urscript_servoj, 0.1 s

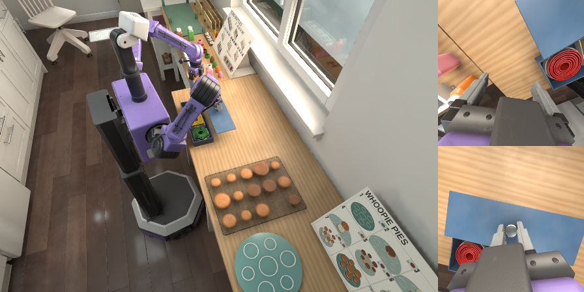R joints 144 6 50 116 -54 -49 89, 437 15 952, 35 8 -93, 23 -97 0, 27. L joints 154 50 26 121 -39 -80 13, 424 263 956, -1 0 -100, -81 -59 1, 94. Torso joints 702. Base. Camera -15 -883 1928, 28 53 -80, 89 -46 0
servoj([2.5192, 0.0998, 0.8670, 2.0210, -0.9397, -0.8548, 1.5453]) # right
rq_move(182) # right
servoj([2.6792, 0.8736, 0.4522, 2.1189, -0.6740, -1.4022, 0.2190]) # left
rq_move(0) # left
set_torso([0.702])
set_base([0.000, 0.000, 0.0000])

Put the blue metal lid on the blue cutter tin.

servoj([2.6400, 0.0412, 0.9623, 2.1748, -0.9173, -0.8187, 1.7164]) # right
rq_move(216) # right
servoj([2.6797, 0.8906, 0.4447, 2.1010, -0.6822, -1.4083, 0.1986]) # left
set_base([0.000, 0.000, -0.0002])
